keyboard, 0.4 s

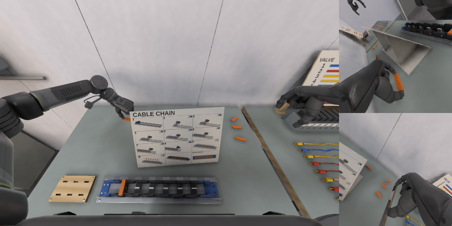R 402 291 258, 0 100 0, 0 0 100, 50, tips 15 3 124, 15 91 125, 7 44 74, -10 40 66, -22 39 59. L -227 493 401, 0 100 1, -97 0 24, 34, tips 16 -13 124, 16 -80 126, 7 -46 63, -10 -42 56, -22 -41 51. Base. Head 0 48. Camera 627, 0 74 67, 100 0 0

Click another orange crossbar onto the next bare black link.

R> a1 r1 s1 L> a29 r23 s97 e1 x15
